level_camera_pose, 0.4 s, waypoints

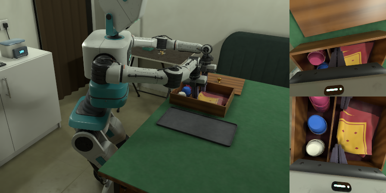R 326 735 1365, 18 98 13, 89 -10 -45, 2. L 402 736 1512, 0 98 -22, 89 -10 -45, 2. Base. Camera 766, 1 47 88, 100 -3 0
R581684591518598513589490455002 L601684628500598478589490455002 B500500500

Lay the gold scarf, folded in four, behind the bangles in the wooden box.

R581684591517598513589490455024 L601684628500598478589490455024
